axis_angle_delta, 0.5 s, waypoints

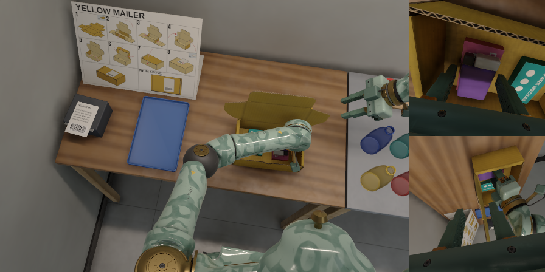R 601 -178 230, -3 62 -79, -100 -4 1, 38. L 532 -37 35, 21 1 -98, -4 100 1, 62. Base. Camera 87 168 1179, 36 5 -93, 15 -99 1

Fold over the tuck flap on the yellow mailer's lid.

right position: 0.0 0.0 0.0
left position: -1.8 3.5 9.0; rotation: -0.27 -0.20 -0.94 8.3; gripper: 5.9
base: 0.0 0.0 0.0
